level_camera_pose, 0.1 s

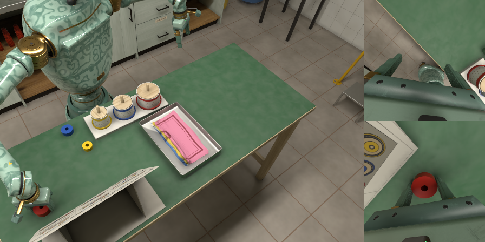R -465 1048 375, -1 100 -1, -99 -1 -11, 58. L 52 889 1203, 17 98 -6, -34 0 -94, 110. Base. Camera 1905, 4 80 60, 100 -5 0
R384762344499600499401499489058 L513722551517598494466500406110 B500500500

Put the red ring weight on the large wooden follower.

R384760344499600500401499489048
